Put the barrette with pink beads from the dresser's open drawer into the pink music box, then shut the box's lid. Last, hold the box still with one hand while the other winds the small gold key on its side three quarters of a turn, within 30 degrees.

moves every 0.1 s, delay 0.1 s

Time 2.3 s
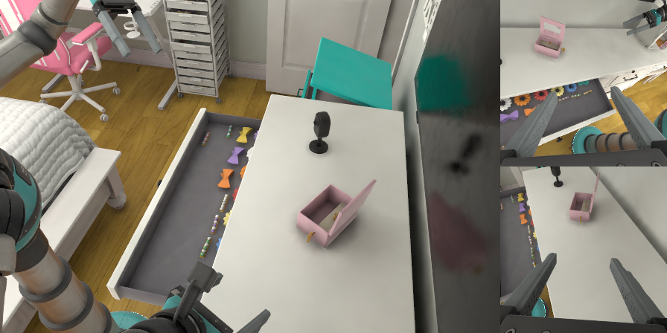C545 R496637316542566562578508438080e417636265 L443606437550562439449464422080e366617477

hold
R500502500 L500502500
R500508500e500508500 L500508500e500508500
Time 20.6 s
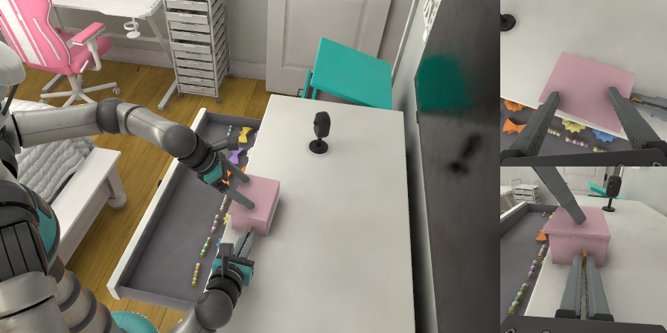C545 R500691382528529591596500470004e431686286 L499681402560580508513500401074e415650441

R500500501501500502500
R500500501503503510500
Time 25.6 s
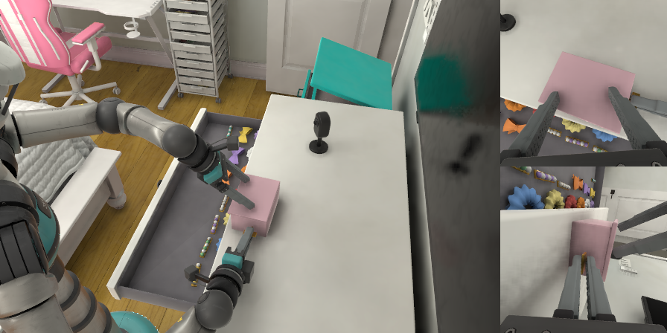C545 R500690382528529592506404528007e429691290 L499681402560580508513500401074e415650441

hold
hold
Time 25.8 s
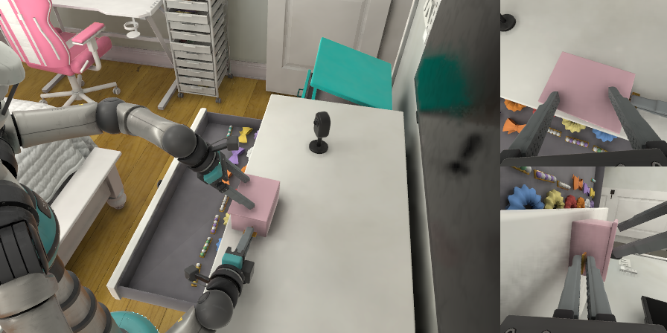C545 R500690382528528592506404528007e429691290 L499681402560580508513500401074e415650441

R502503500502504511500
R502503500506508523500
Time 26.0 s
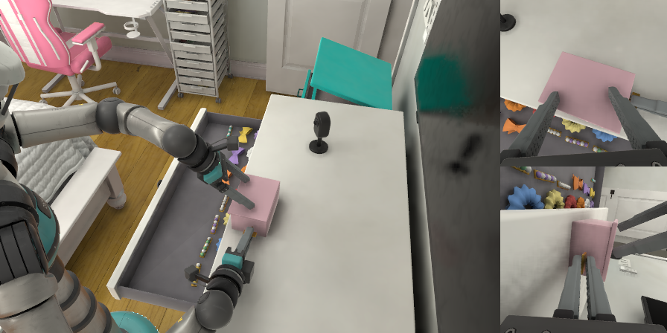C545 R500690382528528592508404527007e429691290 L499681402560580508513500401074e415650441

R502503500510512537500
R502503500513516547500
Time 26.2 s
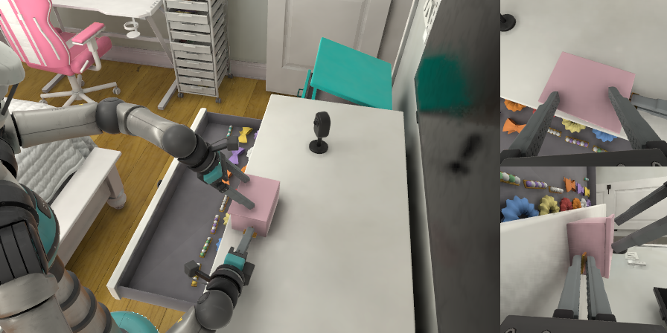C545 R500690382528528592528406520008e429691290 L499681402560580508513500401074e415650441

R502503500515517552500
R502503501515517552500
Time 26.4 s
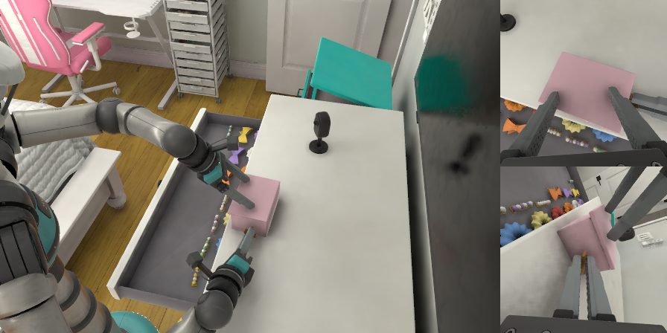C545 R500690381528528592561421506007e429690290 L499681402560580508513500401074e415650441

R502503501515517553500
R502503502515517553500e501501501
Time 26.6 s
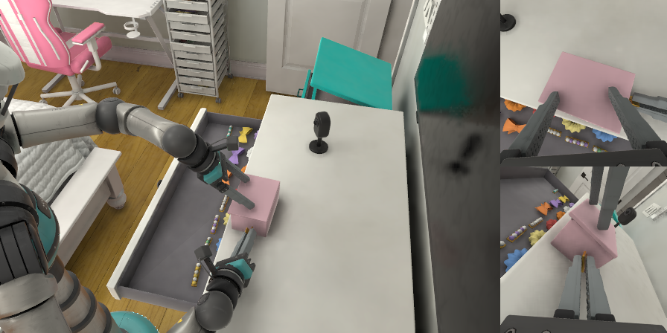C545 R500690381528528592589457486006e429690290 L499681402560580508513500401074e415650441

R502503502515517553505
R502503502515517552500
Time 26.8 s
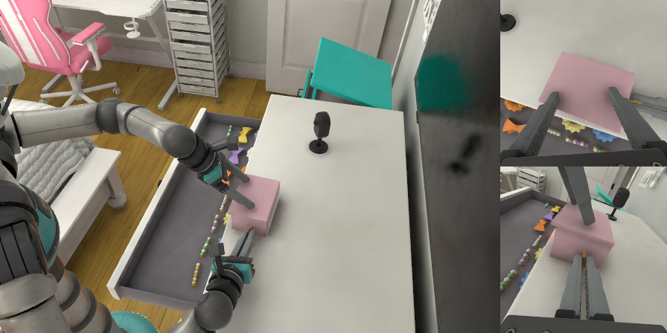C545 R500690381528528592596495472005e429691290 L499681402560580508513500401074e415650441

R502503502515517552500
R502503502516517553505
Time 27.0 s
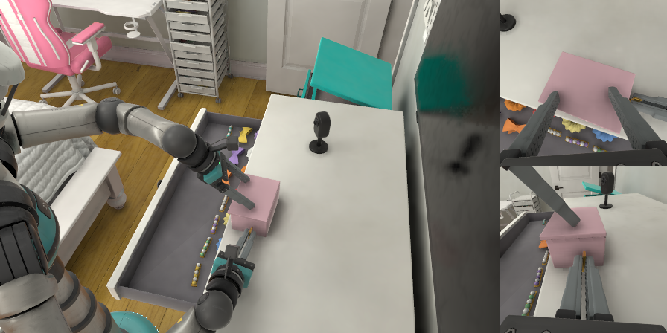C545 R500690381528529592587533463005e429690290 L499681402560580508513500401074e415650441

R502503502516517553505
R502503502516518552505
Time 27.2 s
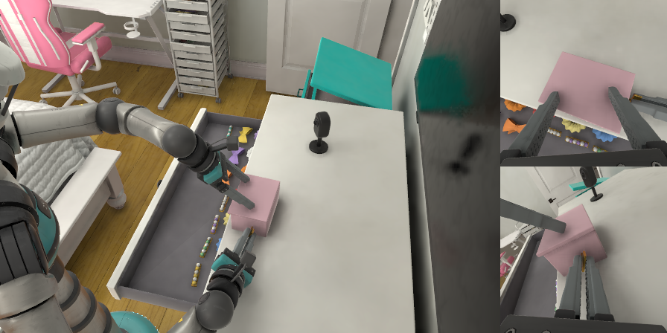C545 R500690381527529592570559461006e430690290 L499681402560580508513500401074e415650441

R502503502516519552505
R502503501515518551505
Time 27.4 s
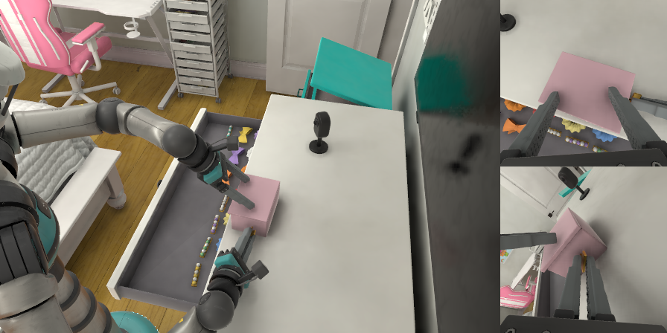C545 R500690381527528592530588464007e430690289 L499681402560580508513500401074e415650441

R502503501512515543505
R502503501509511532510e500501502
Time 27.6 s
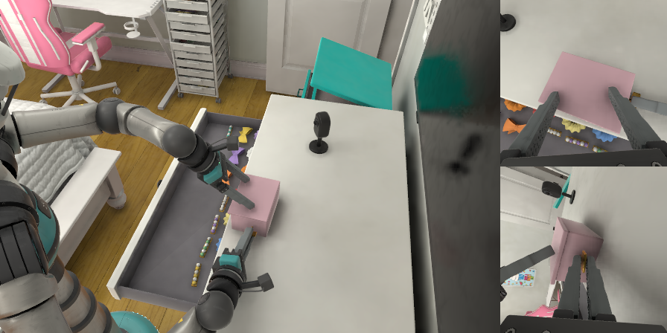C545 R500690381528528592497596471007e430690289 L499681402560580508513500401074e415650441

R502503501505507520500
R502500501502504510500
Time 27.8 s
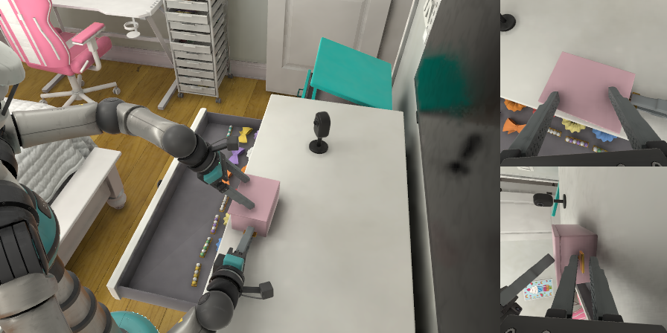C545 R500691382528529592480595476017e429690290 L499681402560580508513500401074e415650441

hold
hold
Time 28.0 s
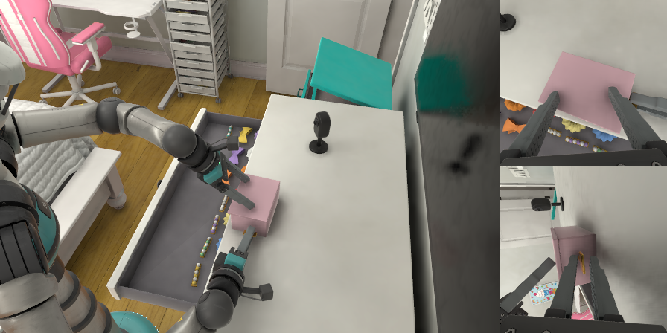C545 R500691382528529591477594477017e430690290 L499681402560580508513500401074e415650441

hold
R500501497
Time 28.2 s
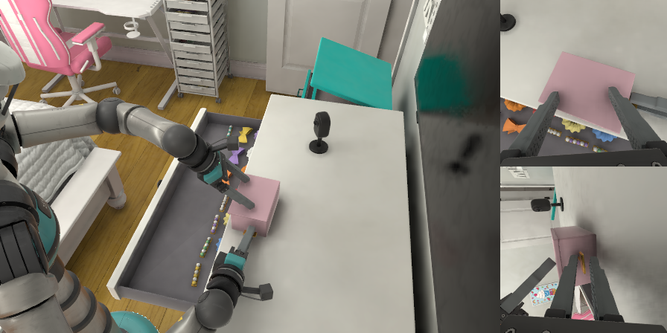C545 R500691382528529591477594477017e430690290 L499681402560580508513500401074e415650441

R499500492
R496497485
